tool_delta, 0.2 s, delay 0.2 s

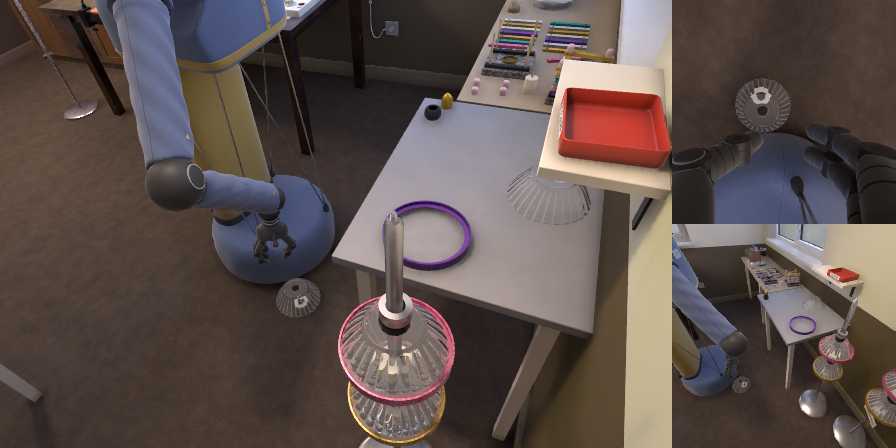R -347 1203 1029, -11 99 -3, -97 -11 -21, 50, tips 0 -37 177, 15 36 178, -15 35 178. Base. Camera 1500, -7 71 70, 99 10 0

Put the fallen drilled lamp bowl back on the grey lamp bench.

R500496537500500500501t500500500i500500500m500500500 B500500500
